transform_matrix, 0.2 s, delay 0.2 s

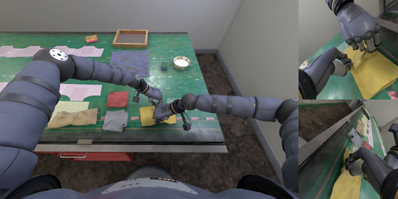R 412 -56 885, 10 5 -99, -1 100 5, 0, tips 16 47 121, 23 53 125, 5 47 123, -11 43 56, -22 42 50. L 513 -37 884, -4 -6 -100, 2 100 -6, 0, tips 15 -47 121, 24 -52 124, 6 -51 124, -10 -43 56, -22 -42 51. Base. Head 0 55. Camera 122 0 1501, 57 0 -82, 0 -100 0
right matrix: -0.995 -0.007 0.098 0.412 -0.002 0.999 0.049 -0.056 -0.099 0.048 -0.994 0.885; gripper: 0.000; thumb: 0.016 0.047 0.121; index: 0.023 0.053 0.125; middle: 0.005 0.047 0.123; ring: -0.011 0.043 0.056; little: -0.022 0.042 0.050
left matrix: -0.999 0.017 -0.045 0.513 0.020 0.998 -0.057 -0.037 0.044 -0.058 -0.997 0.884; gripper: 0.000; thumb: 0.015 -0.047 0.121; index: 0.024 -0.052 0.124; middle: 0.006 -0.051 0.124; ring: -0.010 -0.043 0.056; little: -0.022 -0.042 0.051
base: 0.000 0.000 0.000
head: 0.001 0.960

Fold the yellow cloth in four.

right matrix: -0.995 -0.007 0.098 0.413 -0.002 0.999 0.048 -0.056 -0.098 0.048 -0.994 0.886; thumb: 0.017 0.058 0.116; index: 0.021 0.045 0.121; middle: 0.005 0.043 0.120; ring: -0.011 0.043 0.055
left matrix: -0.999 0.017 -0.045 0.512 0.019 0.998 -0.058 -0.037 0.044 -0.058 -0.997 0.885; thumb: 0.018 -0.058 0.116; index: 0.022 -0.044 0.121; middle: 0.005 -0.044 0.120; little: -0.021 -0.042 0.051
